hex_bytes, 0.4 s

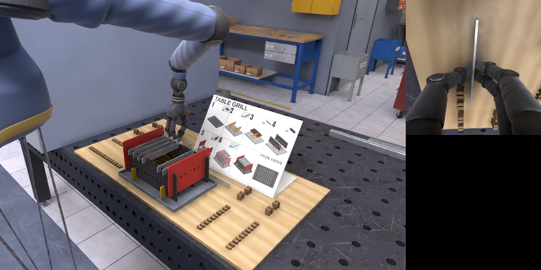R -112 683 1389, -4 100 -4, -68 -6 -73, 1, tips 0 -12 176, 15 11 178, -15 10 178. Base. Camera 725, 1 44 90, 100 -2 0

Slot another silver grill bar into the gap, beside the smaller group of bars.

84184B6E17FA7FB855FFF8008357DF8007CA7DF8007D77ED800800800
